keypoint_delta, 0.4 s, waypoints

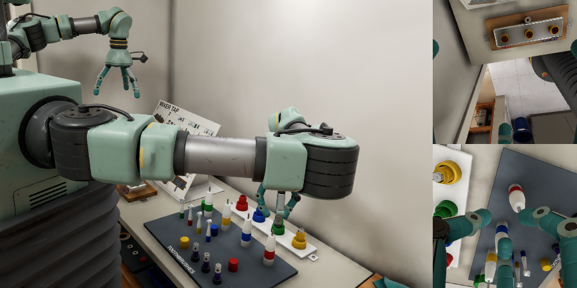R 183 451 745, 2 100 0, -91 2 -41, 34, tips 0 -25 146, 22 13 146, -22 13 147. L -332 255 1211, 0 100 0, 85 0 -52, 142, tips 0 82 147, 71 -41 147, -71 -41 147. Base. Camera 593, 2 34 94, 100 -7 0

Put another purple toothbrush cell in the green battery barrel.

R384518418496501501496499501t500500500i500500500m500500500 L500500500500500500500500500 B500500500
